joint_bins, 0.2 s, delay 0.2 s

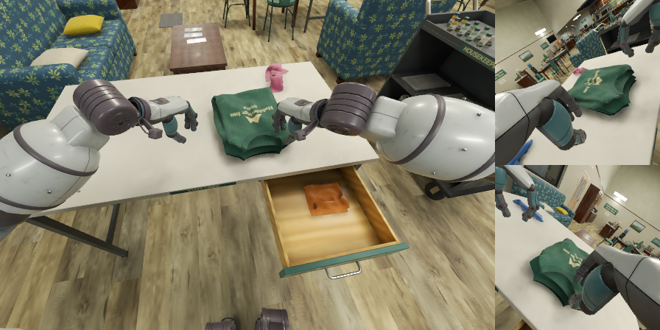R joints 81 57 -69 130 38 -62 51, 634 -116 968, 16 8 -98, 90 41 17, 30, tips 21 33 154, 30 83 155, 6 83 154. L joints 49 53 -28 129 45 -69 25, 637 194 971, 16 -7 -98, -89 42 -17, 30, tips 21 -33 153, 30 -83 155, 6 -83 154. Torso joints 474. Base. Head 0 55. Camera 191 -1 1424, 57 0 -82, 0 -100 0

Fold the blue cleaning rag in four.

128 128 128 128 128 128 128 65 128 128 128 128 128 128 128 128 128 128 128 128 128 128 128 128 65 128 128 128 128 128 128 128 128 128 128 139 150 130 128 128
